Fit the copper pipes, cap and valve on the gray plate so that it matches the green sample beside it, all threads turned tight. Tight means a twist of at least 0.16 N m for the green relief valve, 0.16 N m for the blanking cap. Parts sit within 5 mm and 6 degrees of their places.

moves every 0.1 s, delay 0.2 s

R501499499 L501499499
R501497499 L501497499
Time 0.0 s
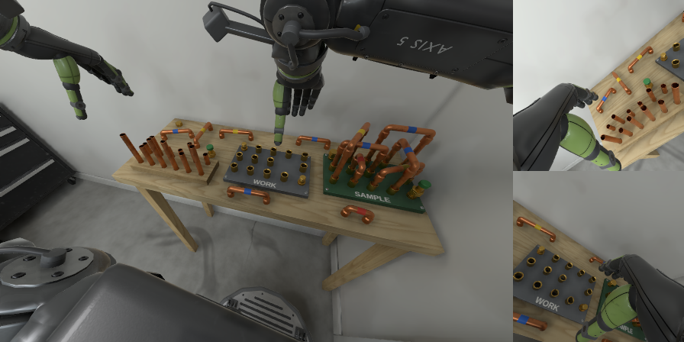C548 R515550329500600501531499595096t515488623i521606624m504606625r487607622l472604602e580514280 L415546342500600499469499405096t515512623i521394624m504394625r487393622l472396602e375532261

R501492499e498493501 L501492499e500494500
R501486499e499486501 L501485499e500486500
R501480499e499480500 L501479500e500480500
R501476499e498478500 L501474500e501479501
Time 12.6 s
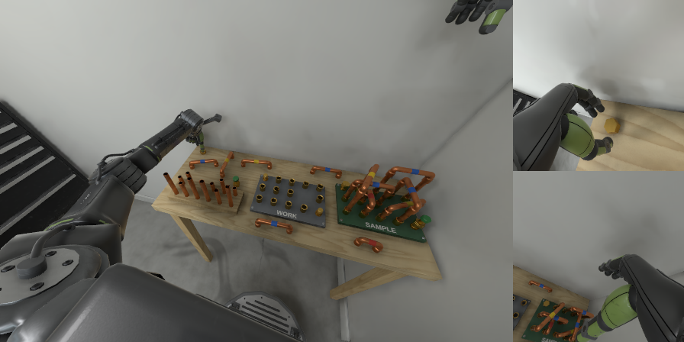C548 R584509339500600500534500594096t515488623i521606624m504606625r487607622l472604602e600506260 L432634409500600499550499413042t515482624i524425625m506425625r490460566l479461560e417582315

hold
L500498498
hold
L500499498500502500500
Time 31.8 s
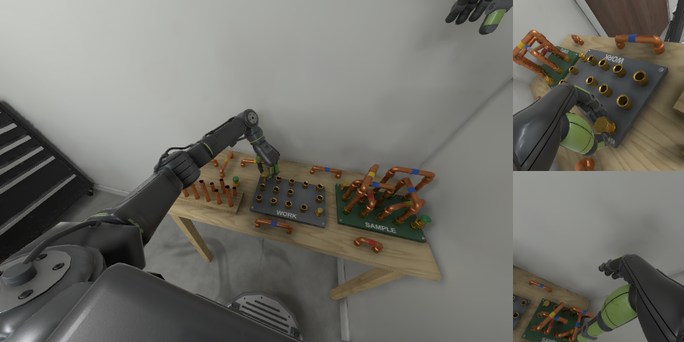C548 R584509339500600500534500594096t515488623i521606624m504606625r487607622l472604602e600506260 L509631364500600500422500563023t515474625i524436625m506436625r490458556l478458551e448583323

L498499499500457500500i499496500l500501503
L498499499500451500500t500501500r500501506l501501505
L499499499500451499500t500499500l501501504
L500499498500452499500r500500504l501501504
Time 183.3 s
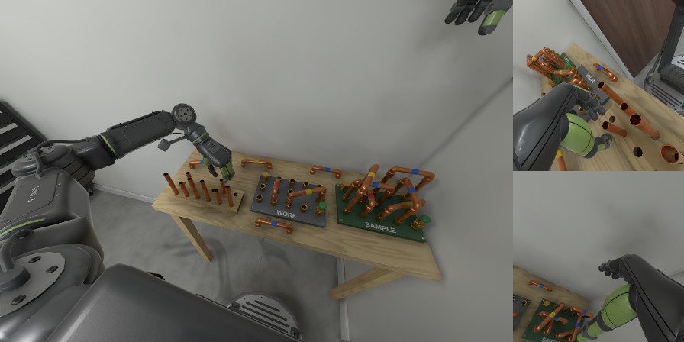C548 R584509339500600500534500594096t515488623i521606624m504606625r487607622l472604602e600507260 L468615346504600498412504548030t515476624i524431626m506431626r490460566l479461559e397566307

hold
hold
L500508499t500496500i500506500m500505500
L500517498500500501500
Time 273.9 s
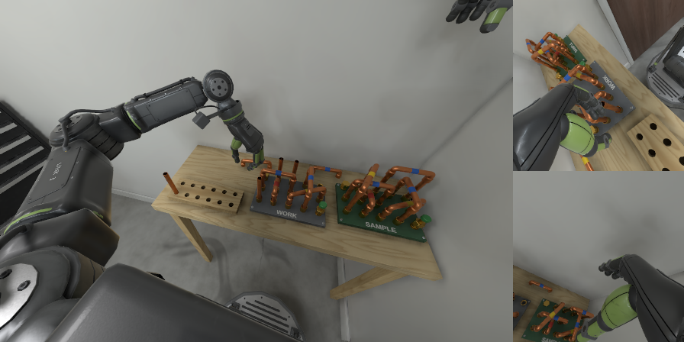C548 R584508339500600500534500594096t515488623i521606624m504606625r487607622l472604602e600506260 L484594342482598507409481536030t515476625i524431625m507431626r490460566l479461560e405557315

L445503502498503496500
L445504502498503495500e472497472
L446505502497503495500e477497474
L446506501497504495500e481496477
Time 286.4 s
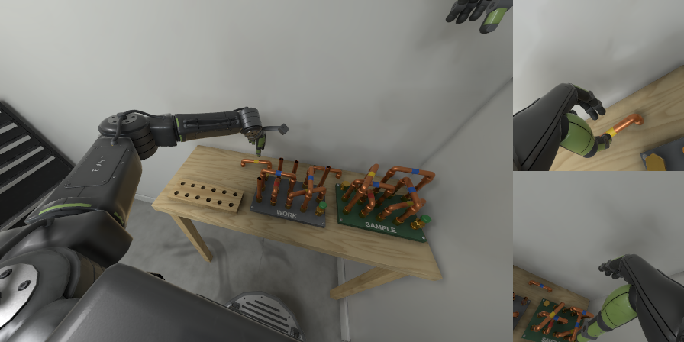C548 R584509339500600500534500594096t515488623i521606624m504606625r487607622l472604602e600506260 L501620385500600500485500401030t515476624i524431625m506431625r490460566l479461559e429560326

L499509499
hold
hold
hold
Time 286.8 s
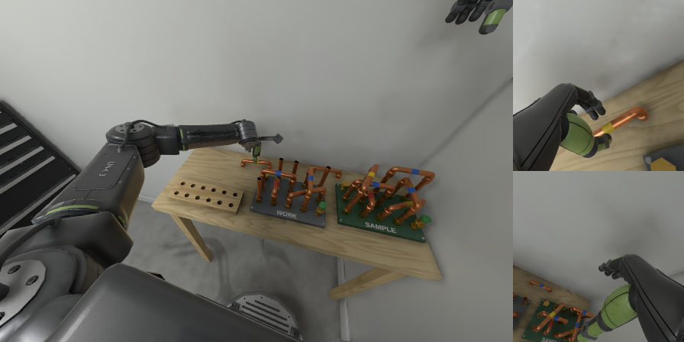C548 R584509339500600500534500594096t515488623i521606624m504606625r487607622l472604602e600506260 L498630386500600499489499401030t515476624i524431625m506431625r490460566l479461559e429564325

hold
hold
L501498499
L502498499
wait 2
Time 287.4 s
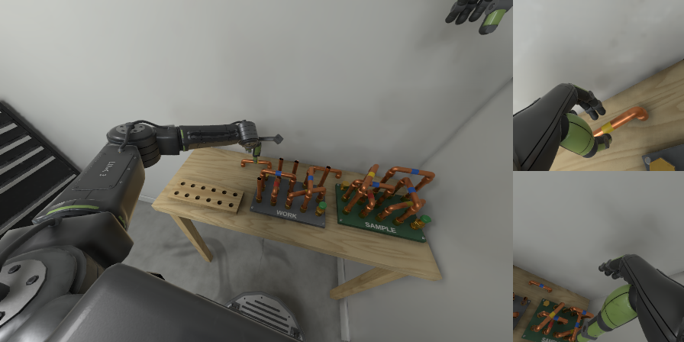C548 R584509339500600500534500594096t515488623i521606624m504606625r487607622l472604602e600506260 L499630386500600500489500401030t515476624i524431625m506431625r490460566l479461559e429564325

hold
L499506498500500501500t500495500i500504500m500505500
L499512498
L500512498t500495500i500504500m500506500
L500508499t500495500i500504500m500506500
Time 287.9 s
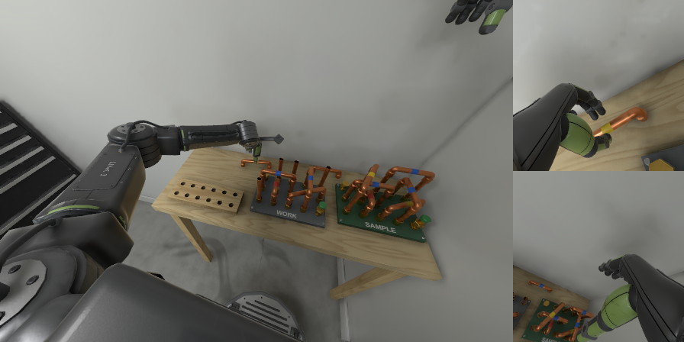C548 R584509339500600500534500594096t515488623i521606624m504606625r487607622l472604602e600506260 L499631386500600499489499401028t515475624i524432625m506432626r490460566l479461559e430565325

L499504499t500496500i500504500m500506500
Lt500496500i500505500m500506500
Lt500501500i500505500m500501499
L500499499i500505500m500500499
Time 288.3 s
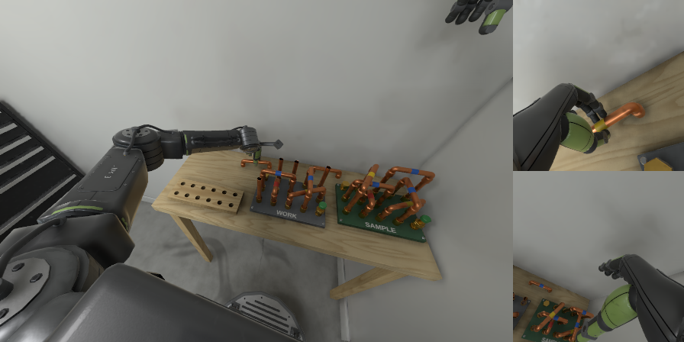C548 R584509339500600500534500594096t515488623i521606624m504606625r487607622l472604602e600506260 L499635386499600499489499401015t515469625i524438625m506440626r490460566l479461559e430567325

Lt500495499i500501500m500503499
Lt501487497i499502499m500507498r500500499l500499499
Lt501481495i498505498m499509497r500500497l501500497
Lt502481494i498507497m499510496l501499497
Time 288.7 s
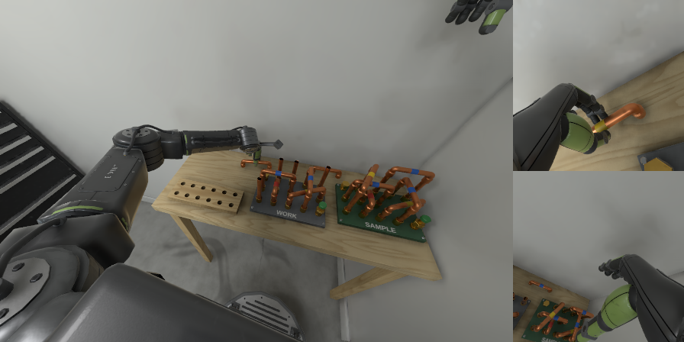C548 R584509339500600500534500594096t515488623i521606624m504606625r487607622l472604602e600506260 L499635386499600499489499401014t515470625i524441626m506441625r490460566l479461559e430567325

Li499508497r500500497
Lm500510496r500500497l501500498
Lt501482494l500500498
Lr500500497l500500498
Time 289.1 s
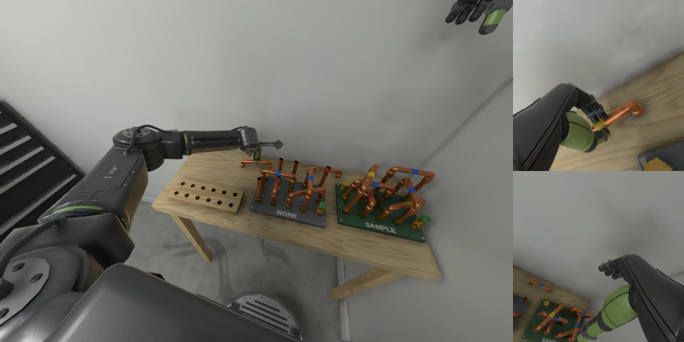C548 R584509339500600500534500594096t515488623i521606624m504606625r487607622l472604602e600506260 L499635386499600499489499401011t516467625i523441625m506442626r490460563l479460556e430567325

L500496499
L500485498500502500500m499510495r500499497l500499498
L500473496500505500500
L502466492500510500500
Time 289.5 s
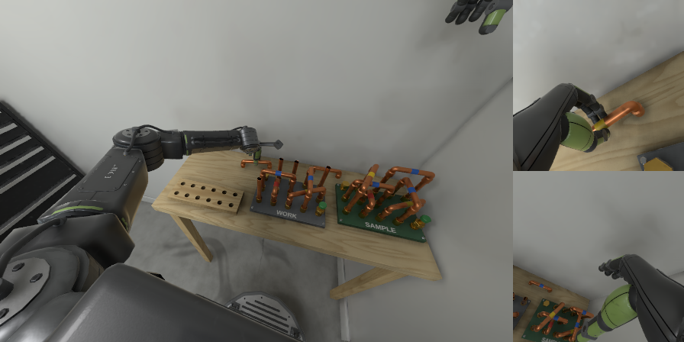C548 R584509339500600500534500594096t515488623i521606624m504606625r487607622l472604602e600506260 L499635386499600499489499401011t516467625i524441625m507442626r490460559l479460554e430567325

L503465488500516500500r499499499l500499498e486482498
L504468487500519500500e488484498
L503473488500519500500e488486497
L504476488500518500500t500482494r500499499
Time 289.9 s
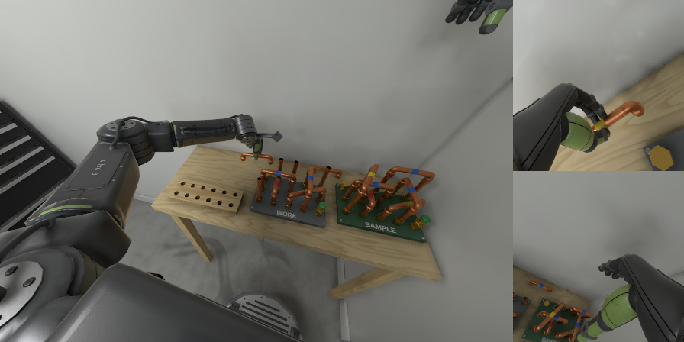C548 R584509339500600500534500594096t515488623i521606624m504606625r487607622l472604602e600506260 L500622383499600500474499403011t516467625i524441625m506442626r490459557l479459552e425560325

L504478488500518500500
L504479488500519500500
L504480487500519500500
L504481487500519500500
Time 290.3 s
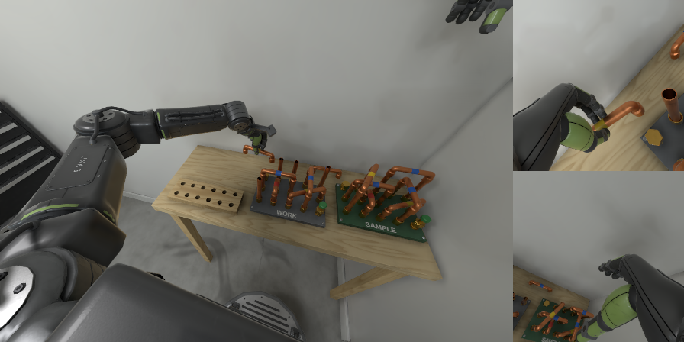C548 R584509339500600500534500594096t515488623i521606624m504606625r487607622l472604602e600506260 L501612379499600500448499415011t516467625i524441625m506442626r490458556l478458551e420555323

L504481488500519500500
L504483488500519500500
L504484488500518500500
L504485487500518500500
